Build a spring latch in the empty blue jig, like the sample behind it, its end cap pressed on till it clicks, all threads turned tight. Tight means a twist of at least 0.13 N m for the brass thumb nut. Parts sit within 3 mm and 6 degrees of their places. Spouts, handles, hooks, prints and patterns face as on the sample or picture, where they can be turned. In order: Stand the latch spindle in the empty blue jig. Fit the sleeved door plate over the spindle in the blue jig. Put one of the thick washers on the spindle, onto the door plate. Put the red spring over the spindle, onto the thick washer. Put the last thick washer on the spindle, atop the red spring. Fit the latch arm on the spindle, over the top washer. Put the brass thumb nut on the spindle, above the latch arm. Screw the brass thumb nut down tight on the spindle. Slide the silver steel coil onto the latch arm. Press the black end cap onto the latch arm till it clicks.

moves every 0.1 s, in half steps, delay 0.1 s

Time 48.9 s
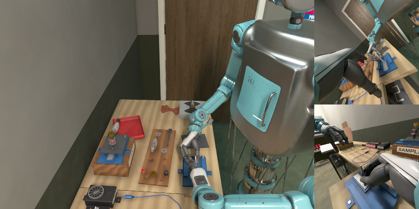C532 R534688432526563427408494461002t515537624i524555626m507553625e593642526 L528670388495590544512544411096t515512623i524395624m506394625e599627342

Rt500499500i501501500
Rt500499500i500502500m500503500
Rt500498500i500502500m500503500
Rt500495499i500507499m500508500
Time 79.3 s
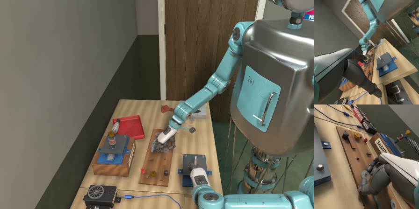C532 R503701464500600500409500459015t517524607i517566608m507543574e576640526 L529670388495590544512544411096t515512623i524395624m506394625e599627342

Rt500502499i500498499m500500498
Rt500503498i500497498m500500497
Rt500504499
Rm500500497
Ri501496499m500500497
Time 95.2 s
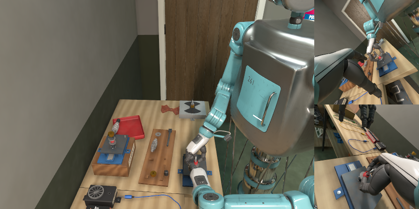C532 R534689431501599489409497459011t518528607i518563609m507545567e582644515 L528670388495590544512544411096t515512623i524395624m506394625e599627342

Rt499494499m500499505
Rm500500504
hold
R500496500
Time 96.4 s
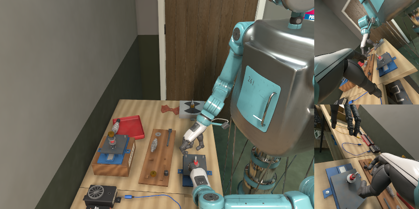C532 R528677440497599490410493457026t516519606i516575608m507544574e578641526 L528670388495590544512544411096t515512623i524395624m506394625e599627342

R443510591502496507500
R446512590502496504500
R444514592503496503500
R443516591504494501500
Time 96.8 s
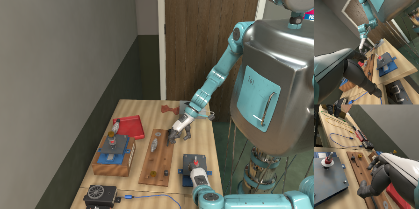C532 R518679457493599491412490454026t516519606i516575608m507544574e575634538 L528670388495590544512544411096t515512623i524395624m506394625e599627342

R441516589506494500500
R441518589507496498500
R443520591507496495500
R445522588507494492500
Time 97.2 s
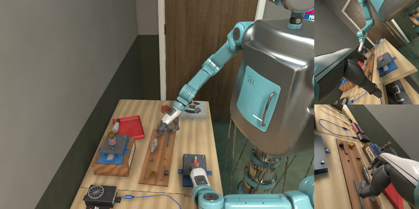C532 R504683478494600495414492450026t516519606i516575608m507544574e569622552 L528670388495590544512544411096t515512623i524395624m506394625e599627342

R449526580507494492500
R454530569507496492500
R471534546
R486532522503500497500
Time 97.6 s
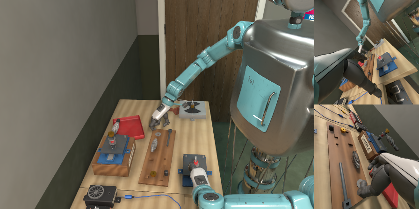C532 R494689494499600499415499447026t516519606i516575608m507544574e563615555 L528670388495590544512544411096t515512623i524395624m506394625e599627342

R498522506
hold
hold
R500500500
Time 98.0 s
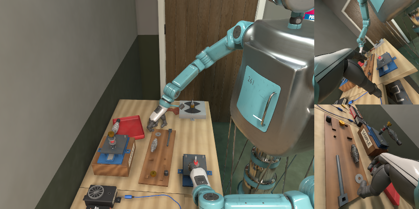C532 R494692496500600500415500447026t516519606i516575608m507544574e563616554 L528670388495590544512544411096t515512623i524395624m506394625e599627342

hold
R500508500
R502522501
R502532501
R502536501
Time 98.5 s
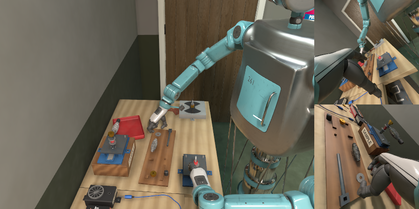C532 R494695496500600500415500447026t516519606i516575608m507544574e563617553 L528670388495590544512544411096t515512623i524395624m506394625e599627342

R501532498
R500526500
R500516500
hold
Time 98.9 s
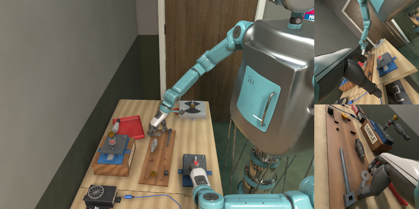C532 R494701496500600500415500447026t516519606i516575607m507544574e563620550 L528670388495590544512544411096t515512623i524395624m506394625e599627342

hold
Rt500502500i500498500
Rt501504500i501495500
hold
Ri501496501
Rt500502501i500496501
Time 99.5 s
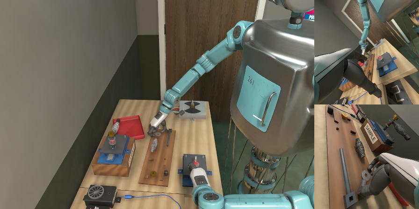C532 R494701496500600500415500447020t517522606i517571607m507544574e563621550 L528670388495590544512544411096t515512623i524395624m506394625e599627342

Ri500496501
Rt500503500i500495500
Rt500504499i500495500
Ri501495500
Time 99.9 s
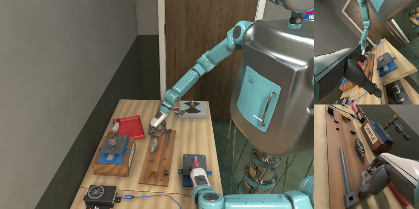C532 R494701496500600500415500447016t517524607i517566607m507544574e563620550 L529670388495590544512544411096t515512623i524395624m506394625e599627342

Rt500500499i500499500
R502504501t500503499i500497499m500500498
Rm500500497
Rt500504499i500496499
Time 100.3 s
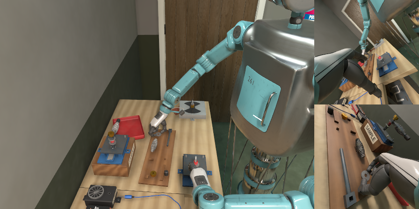C532 R494701496500600500415500447015t517525606i517566608m507544572e563620551 L529670388495590544512544411096t515512623i524395624m506394625e599627342

Rt500503499i501495499m500500497
Rm500500497
R499500502m500500497
R500496500
R500492500m500500497
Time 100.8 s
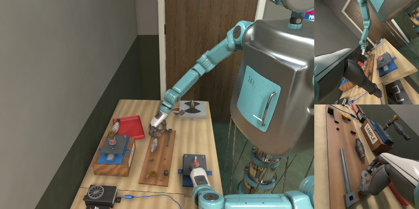C532 R494701496500600500415500447015t517525607i518566608m507544568e563620551 L529670388495590544512544411096t515512623i524395624m506394625e599627342

R500488500
R500482500e494486510
R500476500m500501498e494484513
R497474500
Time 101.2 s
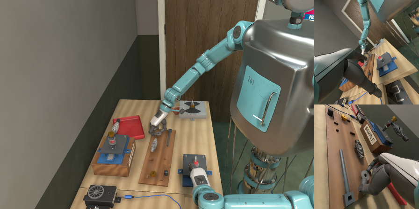C532 R494698496500600500415500447015t517526607i518566609m507544566e563618553 L528670388495590544512544411096t515512623i524395624m506394625e599627342

R500476500
R500484500
hold
hold
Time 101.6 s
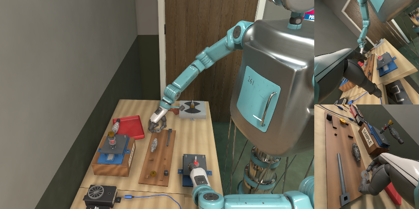C532 R494694496500600500415500447015t517526607i517566609m507545565e563617554 L528670388495590544512544411096t515512623i524395624m506394625e599627342

hold
R509494484499500502500
R520486467496500505500
R533478449495500506500
R542472436495500506500
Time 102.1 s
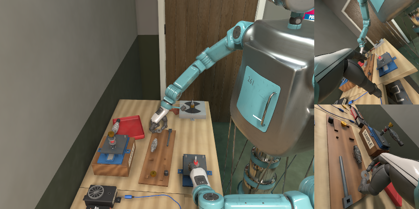C532 R497692492498600498415498447015t517526607i517566609m507545565e565619554 L528670388495590544512544411096t515512623i524395624m506394625e599627342

R550468424495500506500
R552466418495500506500
R554466417495500506500
R552468415
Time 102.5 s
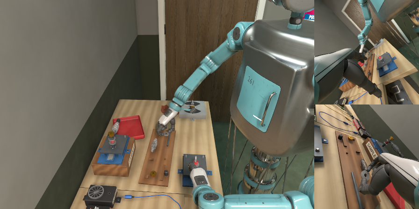C532 R507686476494600495415492447015t517526607i517566609m507545565e571626549 L528670388495590544512544411096t515512623i524395624m506394625e599627342

R552470415496500502500
R552472415496498499500
R555474415497498497500
R553474414498500496500
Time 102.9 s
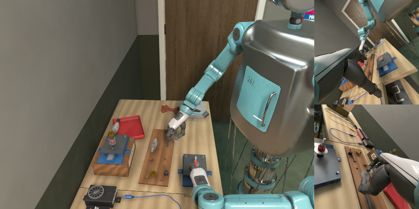C532 R517679458493599492416490447015t517526607i517566609m507545565e575634539 L528670388495590544512544411096t515512623i524395624m506394625e599627342

R553474414498500493500
R552476415499498492500e498530426
R548482420501498490500e496524425
R542488428501500490500e501520429
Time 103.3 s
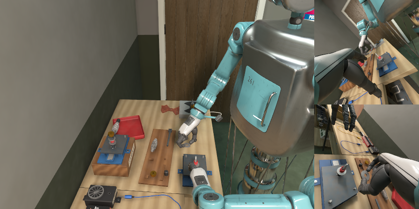C532 R529674440498600491416493447015t517526607i517566609m507545565e575641523 L528670388495590544512544411096t515512623i524395624m506394625e599627342

R530504450499500492500
R516516472
R506516490
Rt499502499i501494497
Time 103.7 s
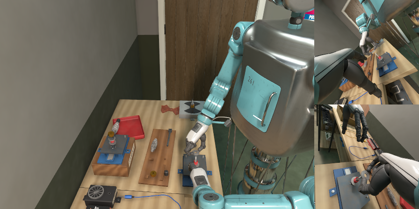C532 R534675431502600491415498447015t517526607i517566609m507545565e576643516 L528670387495590544512544411096t515512623i524395624m506394625e599627342

hold
hold
R500504500501500498500
R501510498
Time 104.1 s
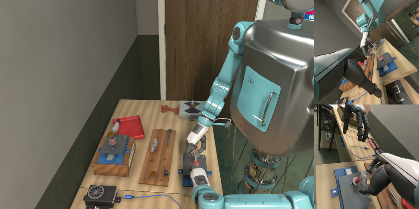C532 R534676431502600491415497447015t517525607i518566608m507545565e577643516 L528670388495590544512544411096t515512623i524395624m506394625e599627342

R501514498
R503514500
R500516500
R500520500
